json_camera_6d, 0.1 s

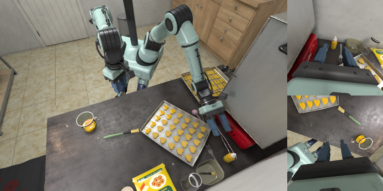R -102 -38 627, 2 62 79, -58 65 -49, 35. L 338 153 618, 32 91 -25, -94 28 -20, 50. Camera 693, -2 -62 -79
{"right": {"position": [-0.102, -0.038, 0.627], "rotation": [0.815, 0.446, -0.370, -0.579, 0.648, -0.495], "gripper": 0.035}, "left": {"position": [0.338, 0.153, 0.618], "rotation": [0.117, -0.298, -0.947, -0.939, 0.278, -0.203], "gripper": 0.050}}

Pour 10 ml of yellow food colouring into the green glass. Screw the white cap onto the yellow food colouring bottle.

{"done": true}
